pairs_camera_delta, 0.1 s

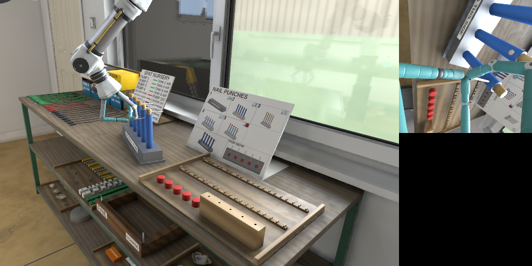R -252 -30 1097, 41 76 51, 80 -56 20, 5, tips 0 -9 165, 8 5 165, -7 4 165. Base. Camera 509, 4 -94 -34

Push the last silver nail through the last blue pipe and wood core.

position x=+19 y=-2 z=+9 rotation rx=+0.3 ry=+0.0 rz=-0.1 grip=-5 thumb thumb_x=+0 thumb_y=+4 thumb_z=-2 index index_x=-5 index_y=-3 index_z=-2 middle middle_x=+5 middle_y=-3 middle_z=-2 | base forward=+0 left=+0 turn_left=+0.0
